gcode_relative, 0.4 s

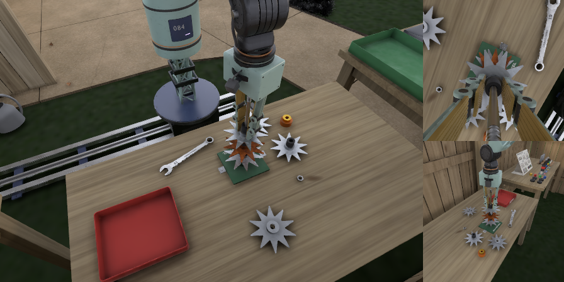R 950 -63 189, 0 0 -100, -96 -28 0, 33. Camera 1362 -327 741, -58 21 -79, 39 92 -4

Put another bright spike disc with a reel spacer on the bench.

G91 G1 X0.3 Y-0.1 Z83.4 A0.0 B-0.3 C0.0 S24.2
